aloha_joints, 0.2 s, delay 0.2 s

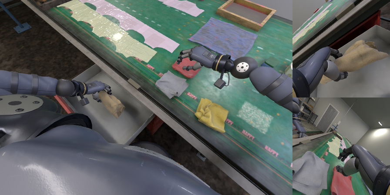R joints 70 42 -84 102 110 -19 -39, 533 17 937, 17 53 -83, 26 79 55, 21, tips 15 29 124, 23 65 125, 6 65 125, -10 40 66, -21 39 60. L joints 46 97 -100 123 4 -11 72, 320 364 748, 0 -9 -100, -94 34 -3, 42, tips 15 -16 124, 24 -73 125, 6 -73 126, -10 -43 56, -22 -42 51. Torso joints 655. Base. Head 22 62. Camera 110 25 1347, 43 18 -88, 38 -93 0
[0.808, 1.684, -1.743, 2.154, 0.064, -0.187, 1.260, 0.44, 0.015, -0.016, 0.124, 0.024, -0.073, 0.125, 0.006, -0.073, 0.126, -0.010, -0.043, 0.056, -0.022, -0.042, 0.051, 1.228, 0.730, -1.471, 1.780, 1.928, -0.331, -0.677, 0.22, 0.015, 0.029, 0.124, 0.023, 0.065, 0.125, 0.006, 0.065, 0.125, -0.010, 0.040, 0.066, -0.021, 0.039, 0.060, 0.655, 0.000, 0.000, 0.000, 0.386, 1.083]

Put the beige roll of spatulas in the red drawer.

[0.913, 1.535, -1.966, 2.011, -0.538, -0.220, 1.848, 0.29, 0.016, -0.034, 0.121, 0.023, -0.064, 0.124, 0.006, -0.064, 0.123, -0.010, -0.044, 0.056, -0.021, -0.042, 0.051, 1.228, 0.731, -1.471, 1.780, 1.928, -0.331, -0.677, 0.22, 0.015, 0.028, 0.124, 0.023, 0.065, 0.125, 0.006, 0.065, 0.125, -0.010, 0.040, 0.066, -0.021, 0.039, 0.059, 0.655, 0.000, 0.000, 0.000, 0.387, 1.083]
